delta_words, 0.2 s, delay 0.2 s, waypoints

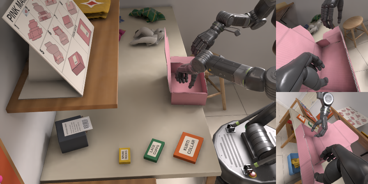R 307 848 1250, -37 92 -14, -63 -35 -69, 49, tips 15 15 124, 21 79 125, 4 79 125, -12 80 122, -27 81 109. L 214 863 1038, -3 100 -2, 36 0 -93, 29, tips 14 -25 124, 21 -69 125, 4 -69 125, -13 -70 122, -27 -71 109. Base. Camera 1750, -2 66 75, 100 2 0

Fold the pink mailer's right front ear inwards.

R right 29 down 11 away 8 tipnear 10 cw 15 close 1t500500500i500499500m500499500r500500500l500500500 L right 2 down 71 away 17 tipaway 0 close 1t500500500i500500500m500500499r500500500l500500500 B500500500
